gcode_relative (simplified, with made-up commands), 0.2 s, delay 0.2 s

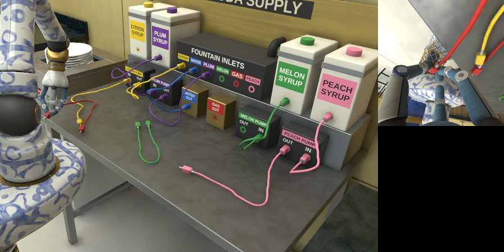R 283 272 63, -32 -17 -93, 42 -91 2, 8, tips 0 -27 146, 0 1 145, -9 1 148. Base. Camera -230 -817 648, 66 57 -49, 67 -74 4

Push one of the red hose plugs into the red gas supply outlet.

G91 G1 X27.7 Y-8.9 Z45.6 A-1.2 B1.5 C6.6 S29.5
M100 (thumb) 0.0 2.0 -1.5
M100 (index) -2.6 -1.6 -4.0
M100 (middle) 2.0 -1.6 -4.0
